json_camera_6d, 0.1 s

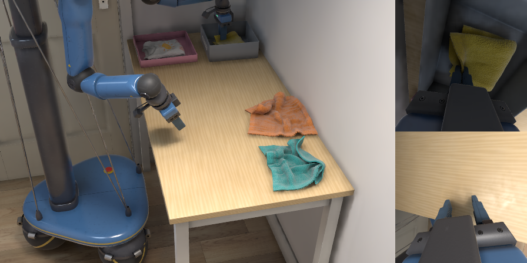R -71 -39 1751, 34 45 83, 47 68 -56, 50. L 113 -433 2339, 3 77 64, 33 60 -73, 6. Base. Camera 1093, 0 -80 -60
{"right": {"position": [-0.071, -0.039, 1.751], "rotation": [0.812, -0.583, -0.016, 0.474, 0.676, -0.564], "gripper": 0.050}, "left": {"position": [0.113, -0.433, 2.339], "rotation": [0.945, -0.232, 0.233, 0.327, 0.600, -0.730], "gripper": 0.006}, "base": [0.000, 0.000, 0.000]}

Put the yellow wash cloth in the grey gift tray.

{"right": {"position": [-0.071, -0.039, 1.751], "rotation": [0.812, -0.583, -0.016, 0.474, 0.676, -0.564], "gripper": 0.050}, "left": {"position": [0.114, -0.430, 2.341], "rotation": [0.945, -0.231, 0.233, 0.327, 0.599, -0.731], "gripper": 0.006}, "base": [0.000, 0.000, 0.000]}
